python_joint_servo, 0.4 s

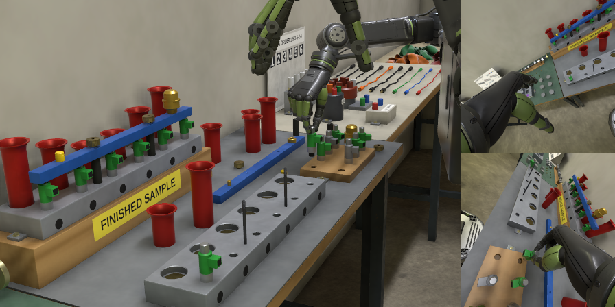R joints 72 91 -74 117 113 -58 -40, 364 -325 119, -1 0 -100, 50 87 0, 1, tips 14 35 124, 16 59 125, 6 44 68, -10 40 59, -21 39 54. L joints 123 85 -59 118 104 -114 35, 280 381 397, 0 0 -100, -100 0 0, 96, tips 15 12 123, 21 -106 124, 4 -106 125, -13 -107 122, -28 -104 102. Torso joints 415. Base. Camera 197 1100 519, 24 -92 -30, -97 -24 -4
right.servo_j([1.256, 1.586, -1.290, 2.049, 1.964, -1.018, -0.701])
right.gripper.move(0.001)
right.move_thumb(0.014, 0.035, 0.124)
right.move_index(0.016, 0.059, 0.125)
right.move_middle(0.006, 0.044, 0.068)
right.move_ring(-0.010, 0.040, 0.059)
right.move_little(-0.021, 0.039, 0.054)
left.servo_j([2.153, 1.491, -1.026, 2.058, 1.807, -1.996, 0.617])
left.gripper.move(0.096)
left.move_thumb(0.015, 0.012, 0.123)
left.move_index(0.021, -0.106, 0.124)
left.move_middle(0.004, -0.106, 0.125)
left.move_ring(-0.013, -0.107, 0.122)
left.move_little(-0.028, -0.104, 0.102)
torso.move(0.415)
base.move(0.000, 0.000, 0.000)

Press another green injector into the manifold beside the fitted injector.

right.servo_j([1.457, 1.326, -1.357, 2.074, 1.820, -1.059, -0.354])
right.gripper.move(0.000)
right.move_thumb(0.016, 0.050, 0.119)
right.move_index(0.018, 0.047, 0.120)
right.move_middle(0.006, 0.044, 0.064)
right.move_ring(-0.010, 0.041, 0.057)
right.move_little(-0.021, 0.041, 0.052)
left.servo_j([2.115, 1.489, -0.986, 2.058, 1.805, -2.000, 0.618])
base.move(0.000, 0.000, 0.001)
